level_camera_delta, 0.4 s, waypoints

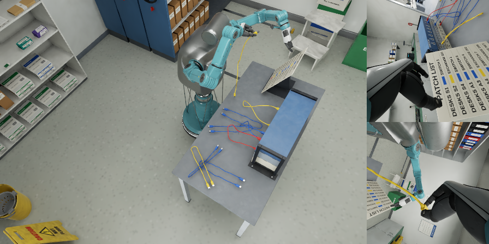R 326 1065 1243, 87 50 5, -6 0 100, 2, tips 12 35 124, 16 60 126, 7 45 62. L 651 1345 1410, 56 82 -6, 11 0 99, 46, tips 15 -5 124, 15 -88 126, 6 -44 74. Base. Camera 2526, -7 85 52, 100 9 0

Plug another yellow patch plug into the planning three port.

R500500500500500500498t501513496i502486496m500500501 L500500500500500500499i500501500m500500500 B500500500
